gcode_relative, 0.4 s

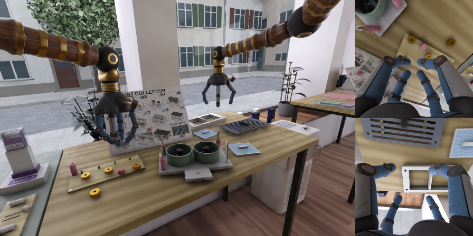R 779 -516 134, 0 0 -100, 68 73 0, 124, tips 0 -76 179, 65 0 179, 0 68 179, -65 0 179. L 621 126 121, 0 1 -100, -93 36 0, 32, tips 0 26 179, 26 0 179, 0 -26 179, -26 0 179. Base. Camera 8 219 378, 83 -47 -31, -51 -86 -6

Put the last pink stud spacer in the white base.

T1 G91 G1 X0.0 Y0.0 Z0.0 A0.0 B0.0 C0.0 S88.9
T1 M100 (thumb) 0.0 14.5 0.0
T1 M100 (index) -14.3 0.0 0.1
T1 M100 (middle) 0.0 -15.4 0.1
T1 M100 (ring) 14.8 0.0 0.1
T2 G91 G1 X22.3 Y86.7 Z-13.7 A-0.3 B0.1 C0.2 S32.2
